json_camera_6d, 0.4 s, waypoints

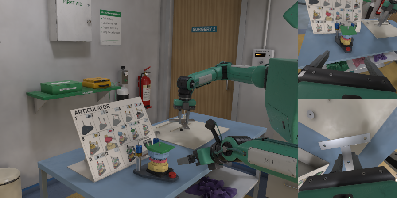R 186 121 1424, -2 98 22, 100 1 5, 27. L 158 205 912, -43 32 84, 88 -7 47, 110. Base. Camera 540, 3 -98 -21
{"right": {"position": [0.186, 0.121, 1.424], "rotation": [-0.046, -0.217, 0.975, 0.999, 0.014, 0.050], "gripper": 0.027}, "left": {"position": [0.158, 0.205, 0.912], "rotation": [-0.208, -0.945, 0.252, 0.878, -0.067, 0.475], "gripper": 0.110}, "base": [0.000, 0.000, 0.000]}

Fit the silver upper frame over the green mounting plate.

{"right": {"position": [0.120, 0.114, 1.285], "rotation": [-0.374, -0.203, 0.905, 0.927, -0.051, 0.372], "gripper": 0.000}, "left": {"position": [0.158, 0.205, 0.912], "rotation": [-0.208, -0.946, 0.250, 0.878, -0.068, 0.474], "gripper": 0.110}, "base": [0.000, 0.000, 0.000]}
